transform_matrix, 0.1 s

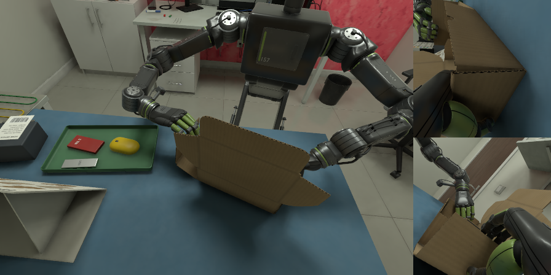R 522 -203 891, 16 66 -73, 9 73 68, 46, tips 15 15 124, 21 76 125, 4 76 125, -12 76 122, -28 78 109. L 575 95 827, 65 -11 -75, 12 99 -4, 17, tips 16 -33 124, 21 -65 125, 4 -64 125, -12 -62 122, -27 -61 109. Base. Camera 932 -33 1367, -66 -19 -73, -32 95 4
right matrix: -0.983 0.088 0.162 0.522 0.174 0.732 0.659 -0.203 -0.061 0.676 -0.735 0.891; gripper: 0.046; thumb: 0.015 0.015 0.124; index: 0.021 0.076 0.125; middle: 0.004 0.076 0.125; ring: -0.012 0.076 0.122; little: -0.028 0.078 0.109
left matrix: -0.749 0.121 0.651 0.575 0.066 0.992 -0.108 0.095 -0.659 -0.038 -0.751 0.827; gripper: 0.017; thumb: 0.016 -0.033 0.124; index: 0.021 -0.065 0.125; middle: 0.004 -0.064 0.125; ring: -0.012 -0.062 0.122; little: -0.027 -0.061 0.109
base: 0.000 0.000 0.000

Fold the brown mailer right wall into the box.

right matrix: -0.983 0.083 0.165 0.525 0.175 0.708 0.685 -0.175 -0.060 0.702 -0.710 0.914; gripper: 0.041; thumb: 0.015 0.020 0.124; middle: 0.004 0.077 0.125; ring: -0.012 0.077 0.122; little: -0.028 0.079 0.109
left matrix: -0.740 0.122 0.662 0.575 0.070 0.992 -0.104 0.096 -0.669 -0.031 -0.742 0.820; gripper: 0.002; thumb: 0.014 -0.042 0.121; index: 0.021 -0.058 0.123; middle: 0.004 -0.061 0.124; ring: -0.012 -0.061 0.121; little: -0.028 -0.062 0.109
